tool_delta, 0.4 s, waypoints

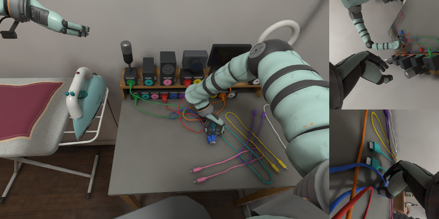R 230 599 326, -4 86 -51, 97 -8 -22, 0, tips 14 30 89, 16 46 90, 6 37 58. L -236 226 463, 45 53 72, -85 0 53, 20, tips 13 -23 105, 18 -55 105, 4 -56 105. Base. Head -19 46. Camera 607, 3 79 61, 100 -3 0

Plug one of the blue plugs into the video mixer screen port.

R484503472501500502500t500502500i500499500m500500497 L500500499499500500501t500500500i500500500 B500500500
